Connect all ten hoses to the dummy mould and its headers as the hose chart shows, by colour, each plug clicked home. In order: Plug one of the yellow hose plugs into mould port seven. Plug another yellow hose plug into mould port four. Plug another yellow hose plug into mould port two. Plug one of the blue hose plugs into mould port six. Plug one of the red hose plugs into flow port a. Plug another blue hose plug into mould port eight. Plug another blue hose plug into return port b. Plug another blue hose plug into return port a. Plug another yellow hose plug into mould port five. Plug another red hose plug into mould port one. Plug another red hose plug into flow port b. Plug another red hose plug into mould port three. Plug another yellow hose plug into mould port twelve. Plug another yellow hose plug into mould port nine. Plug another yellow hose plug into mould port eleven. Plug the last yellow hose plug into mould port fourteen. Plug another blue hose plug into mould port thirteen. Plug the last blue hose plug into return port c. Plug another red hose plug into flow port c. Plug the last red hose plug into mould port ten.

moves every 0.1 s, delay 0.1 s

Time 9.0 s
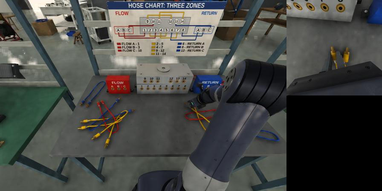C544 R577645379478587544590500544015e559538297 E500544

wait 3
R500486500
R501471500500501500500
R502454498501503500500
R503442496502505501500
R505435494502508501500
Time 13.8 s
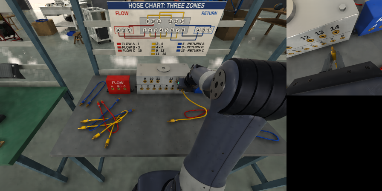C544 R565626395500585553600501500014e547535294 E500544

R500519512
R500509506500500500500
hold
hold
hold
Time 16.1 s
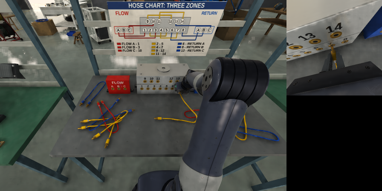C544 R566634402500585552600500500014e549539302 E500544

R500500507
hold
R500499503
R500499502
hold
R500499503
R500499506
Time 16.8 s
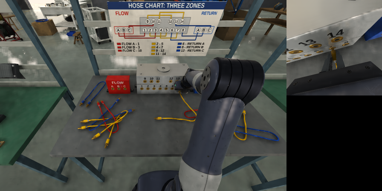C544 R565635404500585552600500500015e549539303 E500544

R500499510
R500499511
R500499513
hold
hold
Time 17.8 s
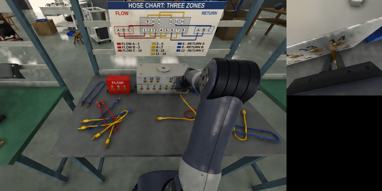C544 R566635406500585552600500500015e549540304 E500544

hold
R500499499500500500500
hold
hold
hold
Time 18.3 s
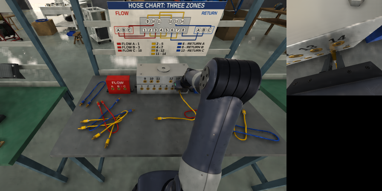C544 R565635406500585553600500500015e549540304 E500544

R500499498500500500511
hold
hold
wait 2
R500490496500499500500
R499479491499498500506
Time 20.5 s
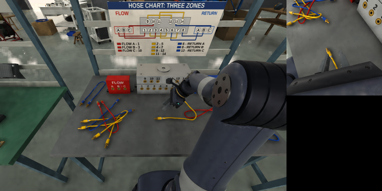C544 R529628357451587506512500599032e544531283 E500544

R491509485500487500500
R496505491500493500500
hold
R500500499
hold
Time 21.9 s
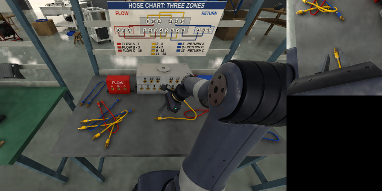C544 R526631352451587498496500600032e543532286 E500544

R499526502500497500500
R499526501500498499500
R500522501
R500514500500500500500
R501506499
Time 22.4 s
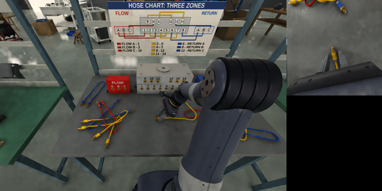C544 R525644353451587496492501600029e544535295 E500544

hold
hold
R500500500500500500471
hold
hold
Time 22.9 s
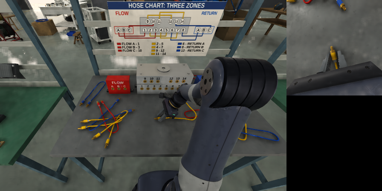C544 R525645353451587496492500600016e545535295 E500544

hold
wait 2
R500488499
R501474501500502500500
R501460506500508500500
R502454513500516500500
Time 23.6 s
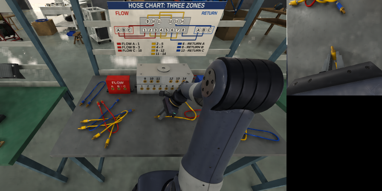C544 R525638354451587497495500600015e544532288 E500544

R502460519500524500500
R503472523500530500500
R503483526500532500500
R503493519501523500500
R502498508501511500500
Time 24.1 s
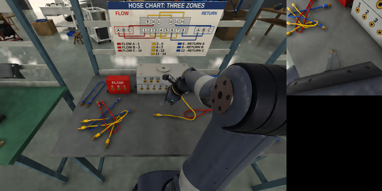C544 R527622365456587520542500591000e542530279 E500544

hold
hold
R499503497500495500500
R498508494500489500532
R497512491500483501500
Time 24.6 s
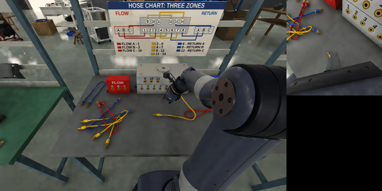C544 R527623365456587521543500591000e542530280 E500544

R497514489500480501500
R497514488500480501500
R497512490500482501500
R498509492500487500500
R499507494500490500500
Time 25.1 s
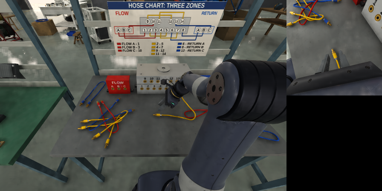C544 R525630360450587505510500599032e543532287 E500544

hold
hold
R500499499500500500500
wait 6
R501500499
hold
hold
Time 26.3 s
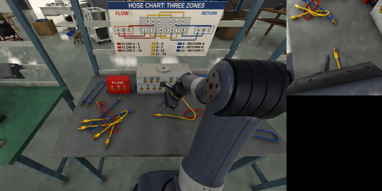C544 R525631359450587502504500600032e543532288 E500544

hold
R500509500500500500497
R499519500500500499497
R499526500
R499527499
R500521499
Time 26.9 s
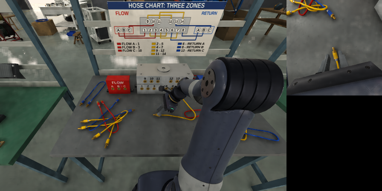C544 R524641359451587502504500600029e544535294 E500544

R501513499
R501506499
R500502499
hold
R500500500501500500471
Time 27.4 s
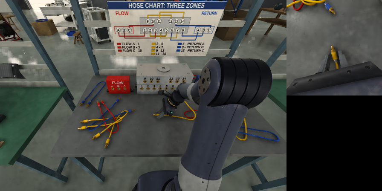C544 R524645359451587502504500600029e544536297 E500544

hold
R501499500500500500500
hold
hold
hold
hold
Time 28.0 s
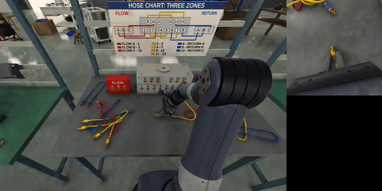C544 R524645359451587502504500600015e544536297 E500544

hold
R500488500500501500500
R500476502500503500500
R502468509500513500500
R503469516500523500500
R504477521500529500500
R505487523500532500500
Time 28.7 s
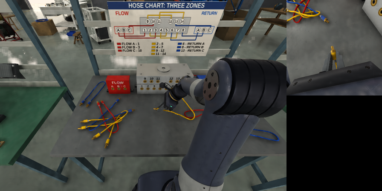C544 R525631365454587516533500594015e543532287 E500544

R505493524500533500500
R505493523500532499500
R506493522500532499500
R507494522501533499500
R508494522501533500500
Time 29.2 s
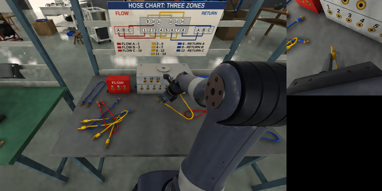C544 R528628377469587538578500563015e541531283 E500544

R508494522500532500500
R508496522500531500500
R507500524500530499500
R506509525500524500500
R504517525500517500500
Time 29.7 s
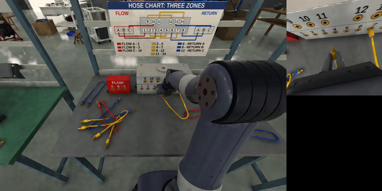C544 R532627390495587549599500511015e538533290 E500544

R503518519500509500500
R501514513501504500500
R501507505
R500502501
hold
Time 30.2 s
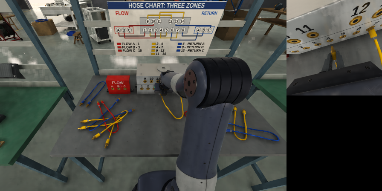C544 R532634397500587549600500499015e537536297 E500544

hold
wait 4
R501499505
R500498510
R500499511
R500499509
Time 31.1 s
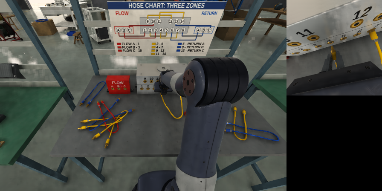C544 R532634400500587549600500499015e537537300 E500544

R501499508
R501499507
R500499504
R501499503
hold
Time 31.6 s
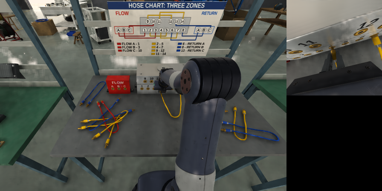C544 R532634403500587548600500500015e537538303 E500544

hold
R501499506
R501499510
R501499512
R501499512
R501499512
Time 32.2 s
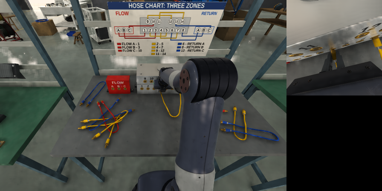C544 R532634406500588548600500500015e536540305 E500544

R501499507
R501499503
R501499499
R501499497
R501498496
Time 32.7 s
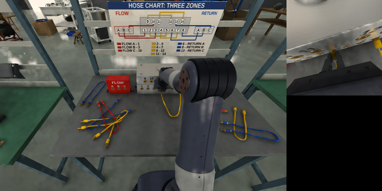C544 R532635405500587549600500500015e537539304 E500544

hold
hold
R501499499
hold
hold
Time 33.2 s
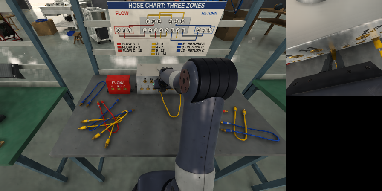C544 R532635406500587549600500500015e537539304 E500544

hold
R501499499
hold
hold
hold
R501499499500500500511
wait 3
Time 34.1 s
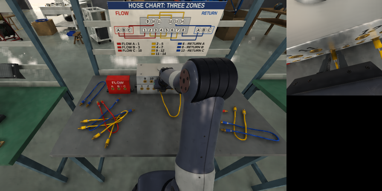C544 R532635406500587549600500500026e537539304 E500544

R499497498
R498485492500499500500
R494475485500495500506
R479473473500484500500
R463479464500473500500
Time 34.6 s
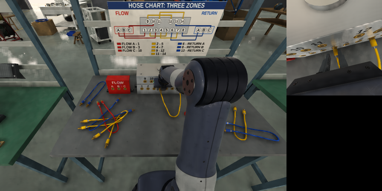C544 R528626399495587549599500511032e536535295 E500544

R454489461500468501500
R450497460499465501500
R449500460499463501500
R450500459500463501500
R450500458500464501500
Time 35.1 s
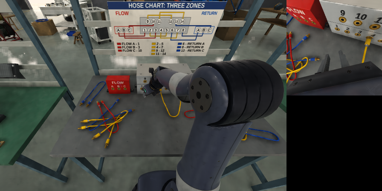C544 R502623378467587537574500568032e535531284 E500544

R451500458499464501500
R451500458499463501500
R452500458500463501500
R452500457500463501500
R454500458499464501500
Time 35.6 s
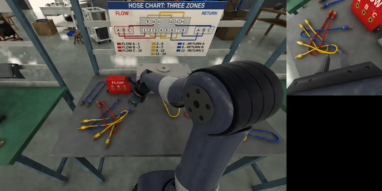C544 R475623356451587508515499599032e531531282 E500544

R455501458499464501500
R455504457499463500500
R456507459499464500500
R459510462499466501500
R464512465499470501500
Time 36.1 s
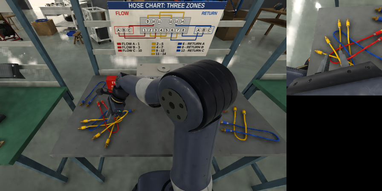C544 R451626334457587476451500587032e520534287 E500544

R470511471500475501500
R478509478500481501500
R486507485499487500500
R493503493500494500500
R498500498500498501500
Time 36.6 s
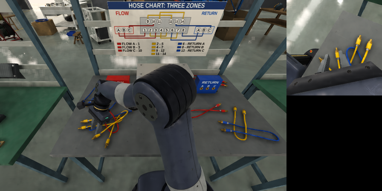C544 R440631324467587464427500568032e511538291 E500544

R501499499
hold
hold
R501501500500501499500
R500508501503505497500
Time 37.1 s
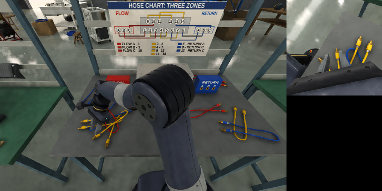C544 R440631324466587463427500568032e510538291 E500544

R499517502505508495500
R500524502505508495500
R500528502504507496500
R500523501503505498500
R501514500
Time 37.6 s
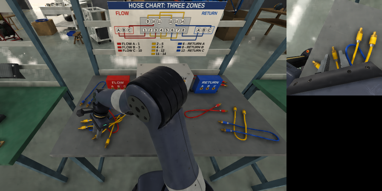C544 R439643325469591474436500577032e507540291 E500544

hold
R501501500
hold
R501500500500500500468
hold
R501499499
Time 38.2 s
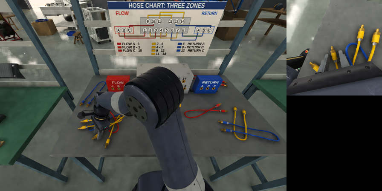C544 R439645325469592475437500577023e506540292 E500544

hold
hold
hold
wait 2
R501486500
R502471502500502500500
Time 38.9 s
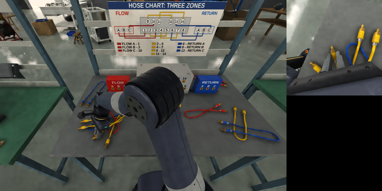C544 R439643325469592474437500577015e507540291 E500544

R504454507500510501500
R506444512499519502500
R510444518498527502500
R511450522498532503500
R512453524499534503500
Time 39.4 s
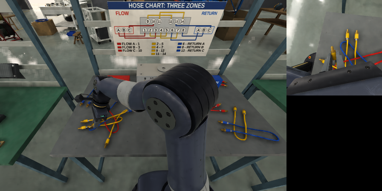C544 R442619331460590484464501593015e520532281 E500544

R513455525500535503500
R514456525501536504500
R514456526501535504500
R515452526502535504500
R516448528502535504500
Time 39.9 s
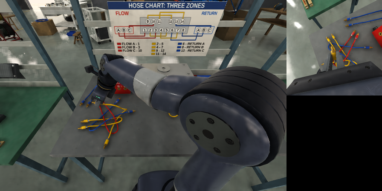C544 R449594345452587514529500596015e531529270 E500544

R517443528503532505500
R517439529505529506500
R517437527506525506500
R517436526507522506500
R517435526508521506500
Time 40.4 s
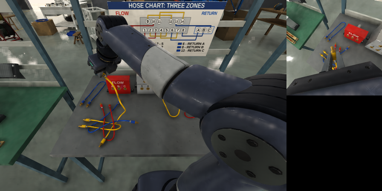C544 R458562360459579545574500568015e534528267 E500544

R518436526508520506500
R521436525508520505500
R526439522508521503500
R539448512507520502500
R553463500504518501500
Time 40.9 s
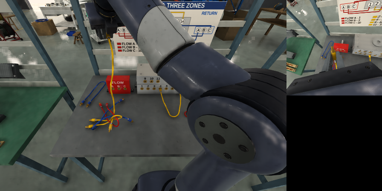C544 R470529373474568568594500535015e530529272 E500544

R564478487501515500500
R566493479499512499500
R565501475498510499500
R564503474496509499500
R562502475496509499500
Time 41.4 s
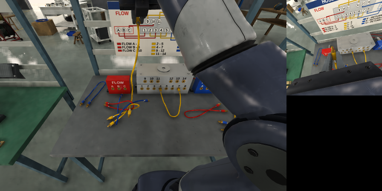C544 R503522364491568573599500512015e541528255 E500544

R557502478497509500500
R551502480497508500500
R546501482497506499500
R541501484497506499500
R537501486498506500500
